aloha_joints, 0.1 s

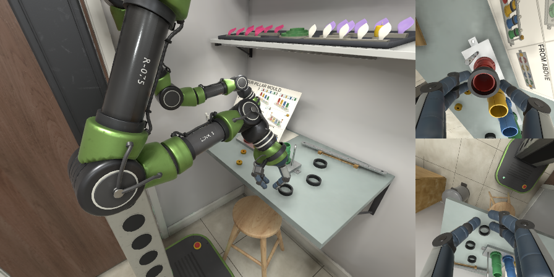R joints -8 -39 133 -41 -77 -104, 271 -270 1037, 10 -3 -99, -46 89 -7, 13, tips 0 -16 146, 12 14 147, -12 14 147. L joints -6 8 86 18 -59 152, 569 141 977, -2 0 -100, 87 -50 -2, 49, tips 0 33 145, 12 -32 147, -12 -33 147. Torso joints 841. Base. Camera -102 -568 1484, 42 74 -52, 84 -53 -8
[-0.102, 0.140, 1.496, 0.316, -1.025, 2.650, 0.39, 0.000, 0.033, 0.145, 0.012, -0.032, 0.147, -0.012, -0.033, 0.147, -0.142, -0.682, 2.323, -0.714, -1.337, -1.815, 0.10, 0.000, -0.016, 0.146, 0.012, 0.014, 0.147, -0.012, 0.014, 0.147, 0.841, 0.000, 0.000, 0.000]

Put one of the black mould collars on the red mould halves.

[-0.102, 0.141, 1.475, 0.320, -1.006, 2.642, 0.27, 0.000, 0.023, 0.143, 0.012, -0.022, 0.145, -0.012, -0.024, 0.145, -0.142, -0.682, 2.323, -0.714, -1.337, -1.815, 0.10, 0.000, -0.016, 0.146, 0.012, 0.014, 0.146, -0.012, 0.014, 0.146, 0.841, 0.000, 0.000, 0.000]
